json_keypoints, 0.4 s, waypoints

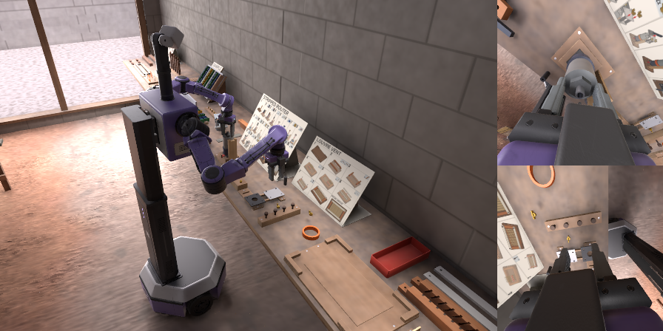R 330 -500 253, 0 0 -100, -100 9 0, 41. L 436 117 182, 0 1 -100, 50 -86 0, 52. Base. Camera -500 -1548 1131, 46 71 -52, 84 -55 -1
{"right": {"points": [329.8, -499.6, 373.3, 359.8, -502.4, 253.3, 299.3, -497.1, 253.4]}, "left": {"points": [435.5, 116.4, 302.5, 453.9, 86.0, 182.4, 417.8, 148.1, 182.6]}, "base": [0.0, 0.0, 0.000]}

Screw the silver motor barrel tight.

{"right": {"points": [329.7, -499.3, 373.4, 360.0, -502.2, 253.4, 299.5, -496.8, 253.4]}, "left": {"points": [435.6, 116.8, 301.8, 443.8, 103.5, 181.8, 427.7, 131.0, 181.8]}, "base": [0.0, 0.0, 0.001]}
